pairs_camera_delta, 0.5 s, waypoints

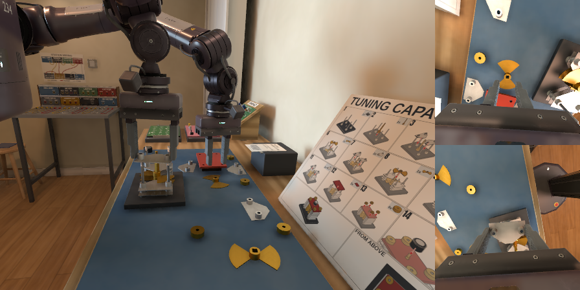R -131 16 490, -4 96 28, -100 -5 1, 69. L -3 40 645, -5 96 29, -92 7 -38, 32. Base. Camera 1148, 4 -96 -29

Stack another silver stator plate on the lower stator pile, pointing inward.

R: position x=-6 y=-8 z=+26 rotation rx=+1.2 ry=-11.0 rz=-3.5 grip=-4 | L: position x=-1 y=+15 z=+4 rotation rx=+0.1 ry=+0.2 rz=-0.4 | base forward=+0 left=+0 turn_left=+0.0
